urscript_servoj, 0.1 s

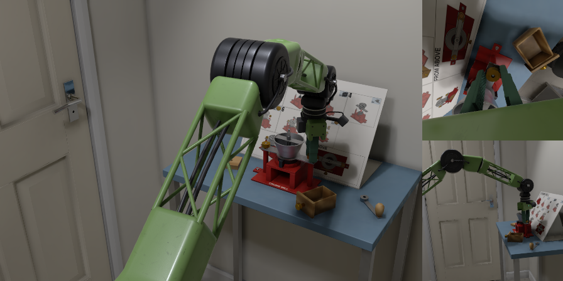R joints 5 51 65 0 64 -120, 1055 -86 95, 0 0 -100, -91 -42 0, 29. Torso joints 580. Base. Camera -266 -352 832, 82 36 -45, 39 -92 -3
servoj([0.0856, 0.8905, 1.1378, -0.0021, 1.1115, -2.0889])
rq_move(183)
set_torso([0.580])
set_base([0.000, 0.000, 0.0000])

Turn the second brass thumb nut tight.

servoj([0.0856, 0.8912, 1.1372, -0.0021, 1.1117, -2.0872])
rq_move(218)
